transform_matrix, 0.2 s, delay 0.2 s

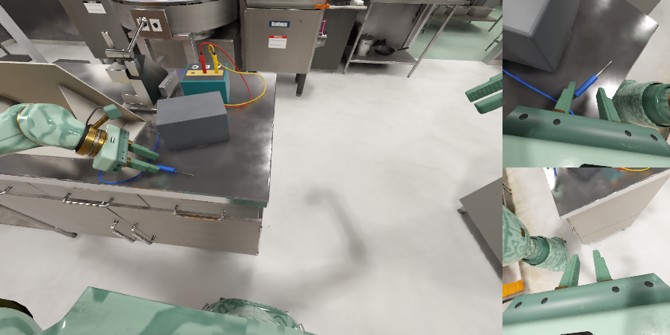R 502 -313 265, 7 59 -80, 99 -12 0, 26. L 445 330 44, 30 -54 -78, -88 -48 -1, 40. Base. Camera 178 12 426, 61 10 -79, 16 -99 0
right matrix: 0.102 0.992 0.071 0.502 0.795 -0.125 0.594 -0.313 0.598 -0.004 -0.802 0.265; gripper: 0.026
left matrix: 0.376 -0.875 0.305 0.445 -0.687 -0.484 -0.542 0.330 0.622 -0.006 -0.783 0.044; gripper: 0.040
base: 0.000 0.000 0.000

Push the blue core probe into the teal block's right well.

right matrix: 0.102 0.992 0.071 0.502 0.795 -0.125 0.594 -0.313 0.598 -0.004 -0.801 0.265
left matrix: 0.380 -0.873 0.305 0.447 -0.687 -0.488 -0.539 0.325 0.619 -0.005 -0.785 0.036
